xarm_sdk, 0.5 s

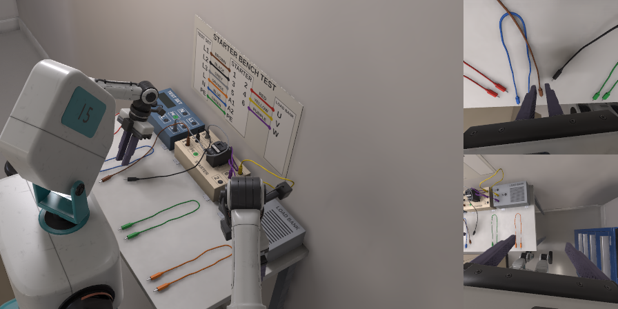R 384 -216 404, 22 17 -96, -13 -97 -20, 128. L 378 489 60, -41 -10 -91, 24 -97 1, 22. Base. Camera -58 -731 1309, 43 59 -68, 85 -51 10
right.set_servo_cartesian([384.4, -216.3, 404.5, -168.4, -11.2, -9.7])
right.set_gripper_position(850)
left.set_servo_cartesian([378.1, 488.5, 59.8, 179.6, 24.9, 13.5])
left.set_gripper_position(146)
base.move(0.0, 0.0, 0.0)

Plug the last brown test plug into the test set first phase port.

right.set_servo_cartesian([384.4, -216.4, 404.4, -168.4, -11.2, -9.7])
left.set_servo_cartesian([367.0, 489.5, 51.9, 179.8, 28.6, 12.9])
